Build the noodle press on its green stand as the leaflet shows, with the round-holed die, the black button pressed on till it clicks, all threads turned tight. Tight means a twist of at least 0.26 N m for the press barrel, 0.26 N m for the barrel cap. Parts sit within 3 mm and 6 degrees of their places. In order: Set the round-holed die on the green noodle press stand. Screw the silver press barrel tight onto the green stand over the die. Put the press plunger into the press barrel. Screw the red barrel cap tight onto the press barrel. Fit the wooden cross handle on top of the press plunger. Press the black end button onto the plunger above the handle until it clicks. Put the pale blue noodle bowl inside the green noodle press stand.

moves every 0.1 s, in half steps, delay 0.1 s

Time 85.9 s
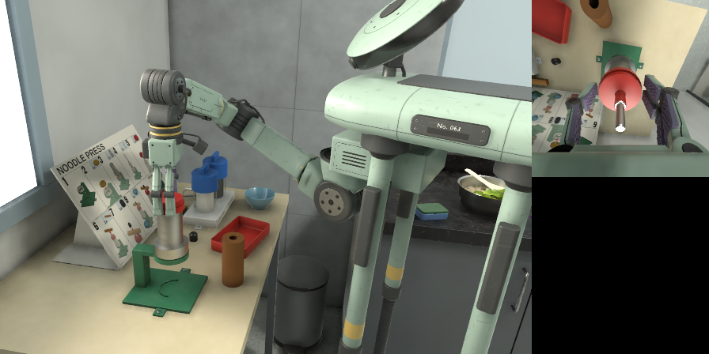C522 R450598460500600500501500400070e482571537

hold
hold
hold
hold
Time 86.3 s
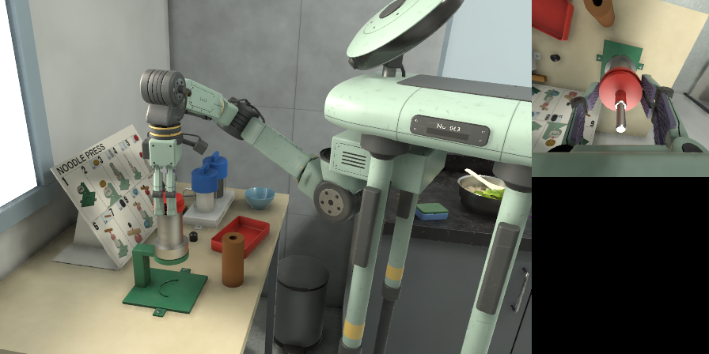C522 R450598460500600500503500400064e482570537

R500500500500508500500
R500500500500550500500
R500500500500594500500
R500500500500620500500
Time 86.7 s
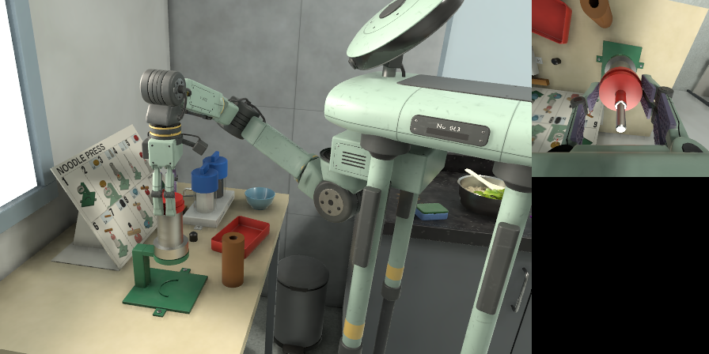C522 R450598460500600500489500401064e483569538

R500500500500624500500e529454501
R500500500500622500500e517474499
R500500500500626500500e504494500
R500500500500626500500e498500499
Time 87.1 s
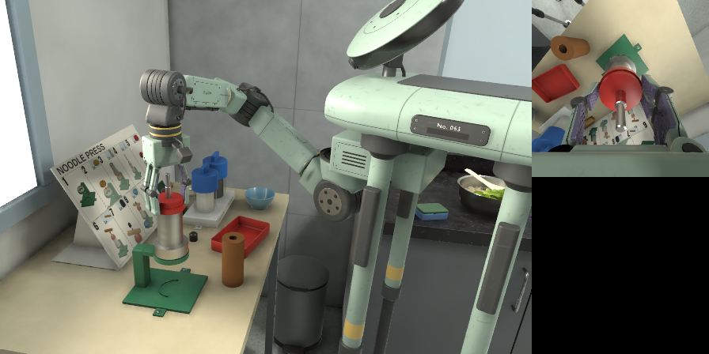C522 R450598460500600500417500444064e488560538

R500500500500622500500e503496499
R500500500500622500500e501498498
R500500500500624500500e498502499
R500500500500624500500e500498500
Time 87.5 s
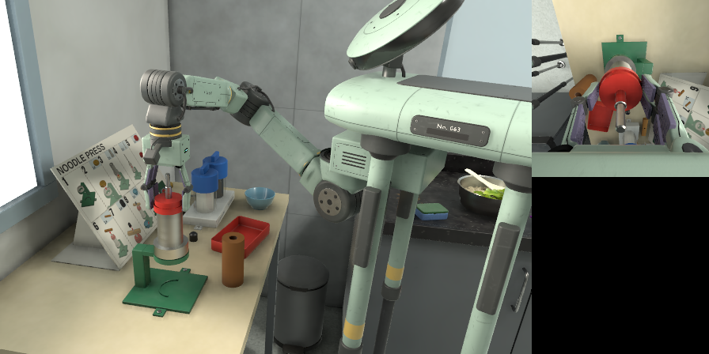C522 R450598460500600500405500530064e489560538

R500500500500624500500e501498498
R500500500500624500500e498502499
R500500500500624500500e496506500
R500498500500622500500e498502499
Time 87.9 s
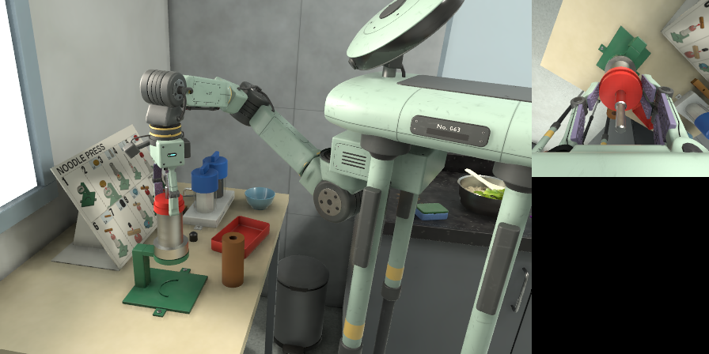C522 R450598460500600500465500594064e489560538

R500498500500624500500e500500500
R500498500500624500500e497502501
R500498500500622500500e502496501
R500498500500606500500e500502500
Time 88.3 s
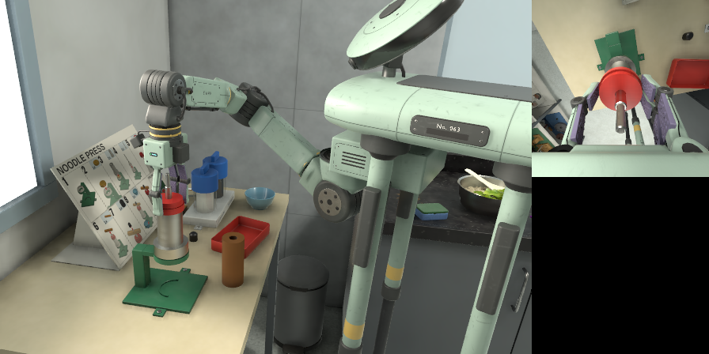C522 R450598460500600500550500586064e488561538

R500498500500586500500e504496500
R500498500500564500500
R500498500500548500500e506492501
R500498500500528500500
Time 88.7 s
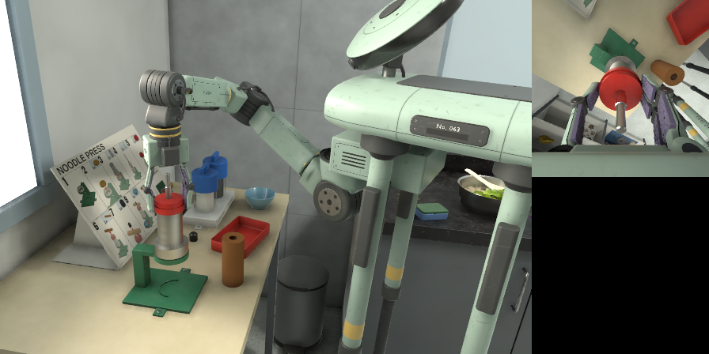C522 R450598460500600500592500539064e489559538

R500498500500512500500
hold
hold
hold
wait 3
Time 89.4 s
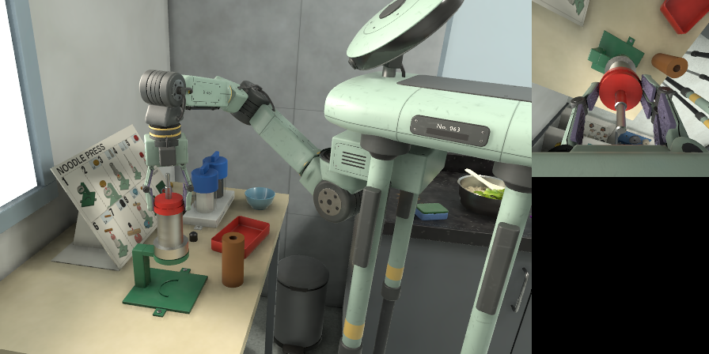C522 R450598460500600500596500529064e489559538

R500496500500504500512
hold
R500498500500502500500
hold
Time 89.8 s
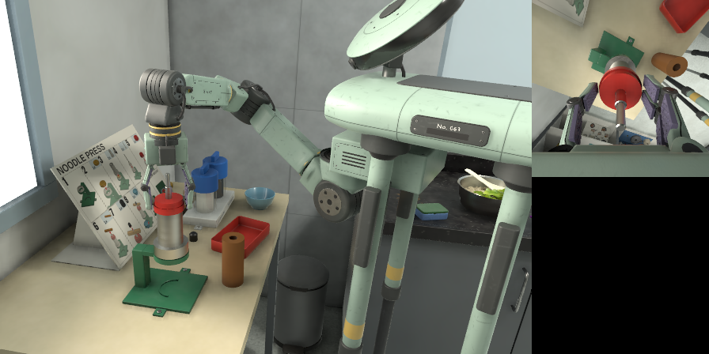C522 R450598460500600500596500527075e489559538

R500492500
R502472501
R502446501e502484489
R501422503e504476481
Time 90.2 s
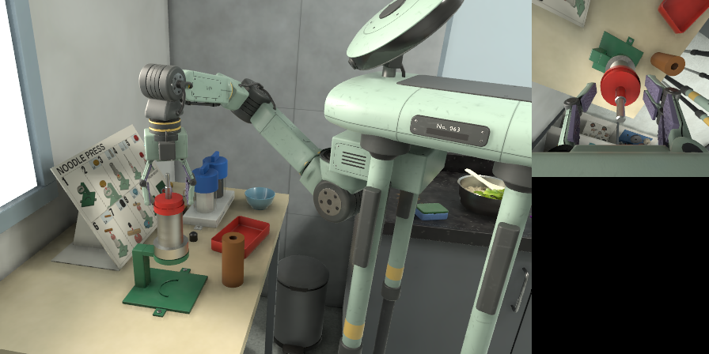C522 R450594460500600500596500527076e490558537

R492432528499488506500
R482470573498470520500
R472510605501458533460
R468526611507450546460
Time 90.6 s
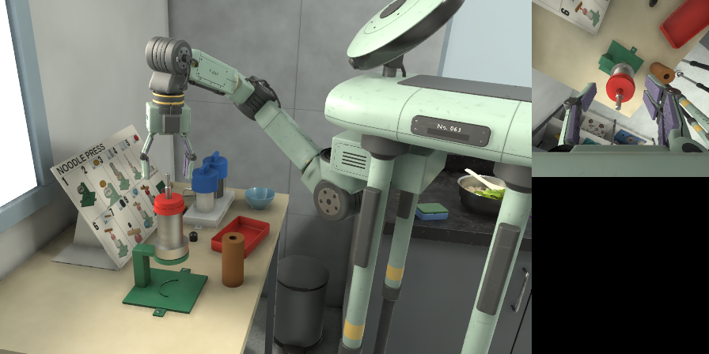C522 R448584470491600498591509540076e493556540

R468528600517446553460
R468526591526448551500e559570580
R466530594536446545500
R465534596544444536460
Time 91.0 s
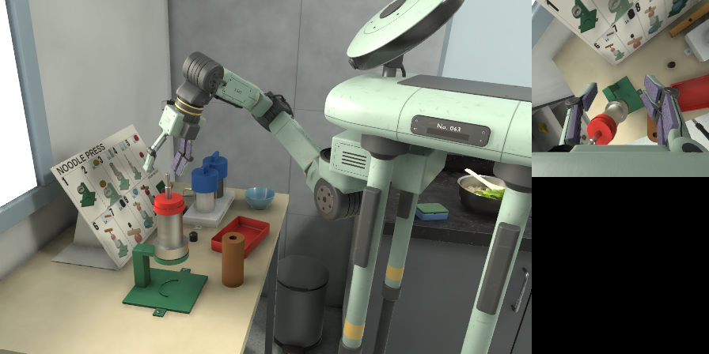C522 R441589491457590501562529573071e506570560

R465538593550444521500
R464542595553444504500
R462546598557444490500
R461548603560444485500
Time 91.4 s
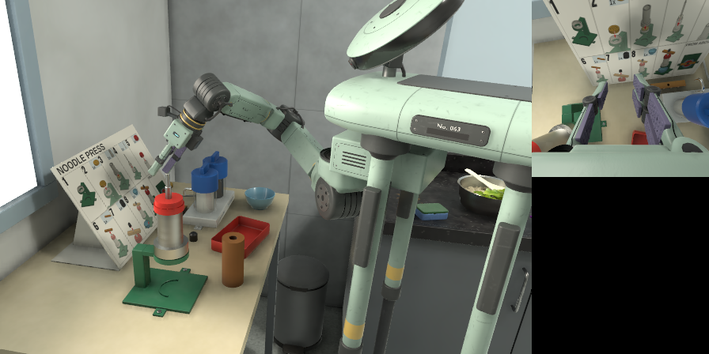C522 R433598511444582511523503597036e517582570

R462548605557446483500
R463548608551448482500
R466542606543454484500
R474534597531464488500
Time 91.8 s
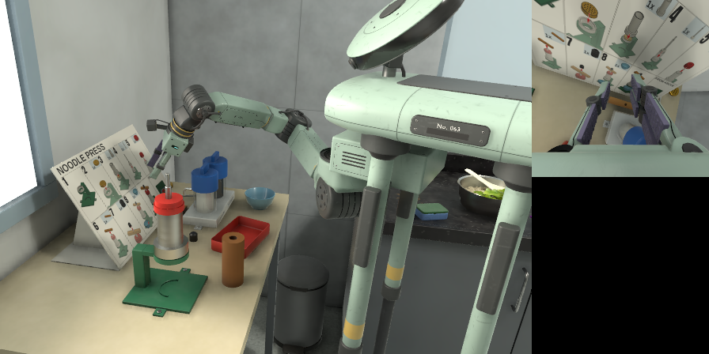C522 R425608533448582522483465592034e523585573

R480524579521474492500
R487516556512484496500
R494508529505492499500
hold
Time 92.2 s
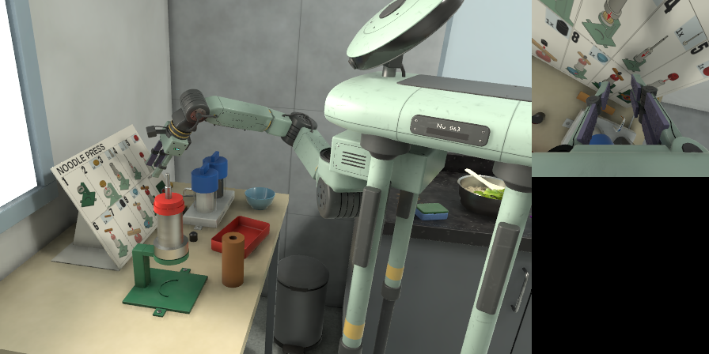C522 R421612547448582524466455582034e528588575

hold
hold
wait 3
R498502499
hold
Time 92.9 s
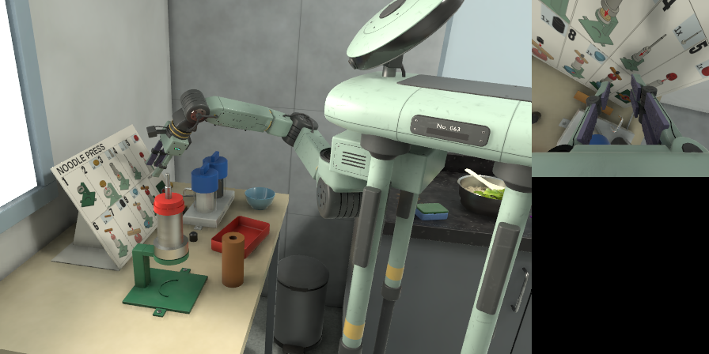C522 R421612548448582524466454582034e529588575

hold
hold
B497502500
B489507500
B478514500
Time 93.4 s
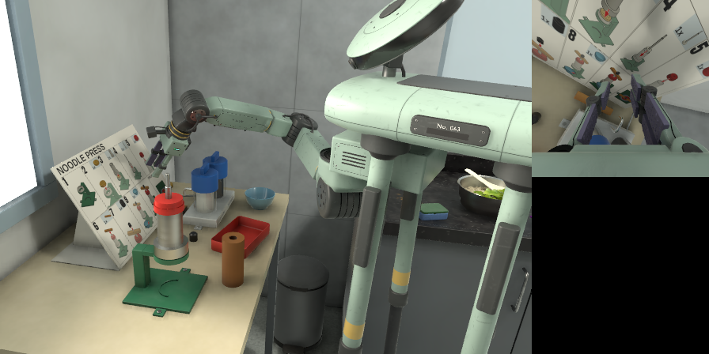C522 R421613548448582524466454582034e529588575

R502496497 B466522499
B457528499
B451532499
B448534499
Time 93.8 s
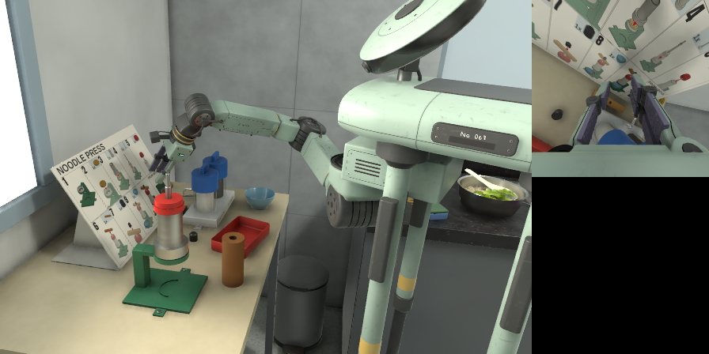C522 R427613534448582524466454582034e535588561

B447534499
B449533499
B454530499
B461525499
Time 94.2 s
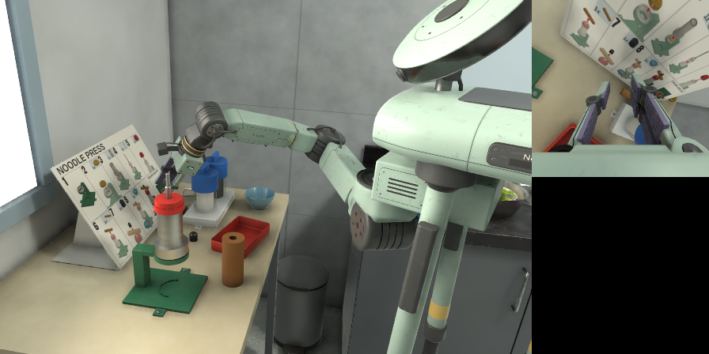C522 R438612510448582524466454582034e546588537

B472518500
B482511500
hold
hold
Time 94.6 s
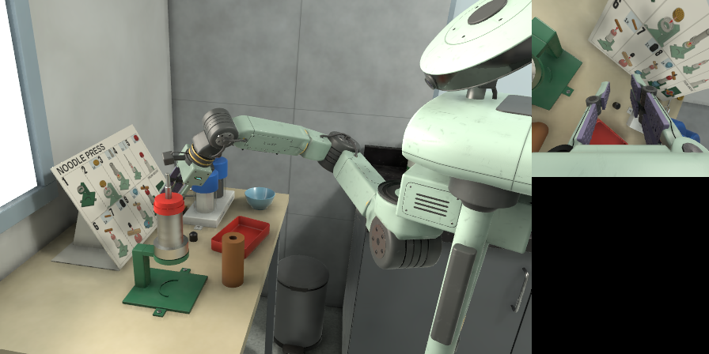C522 R444612496448582524466454582034e552588523

hold
hold
hold
hold
